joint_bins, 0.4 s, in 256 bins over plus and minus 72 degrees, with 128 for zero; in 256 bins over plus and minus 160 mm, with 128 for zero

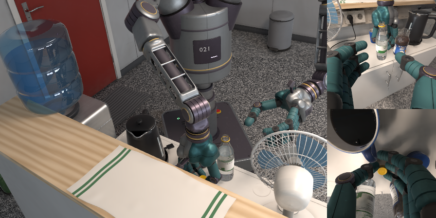R joints 19 82 34 49 118 -64 -20, 884 -215 828, -1 0 -100, -75 -66 0, 16, tips 0 -21 231, 37 -1 229, 0 23 234, -37 18 235. L joints 24 69 3 85 74 58 -67, 804 46 964, 35 -90 -25, -93 -36 0, 80, tips 0 56 231, 37 -52 234, 0 -52 234, -37 -53 234. Torso joints 235. Camera 1779 -383 1870, -80 5 -60, 15 98 -11

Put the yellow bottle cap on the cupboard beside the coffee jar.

128 128 128 128 128 128 128 43 128 118 128 128 143 130 128 137 128 128 138 128 128 128 128 128 128 128 128 102 128 128 128 128 128 128 128 128 128 128 128 128 128
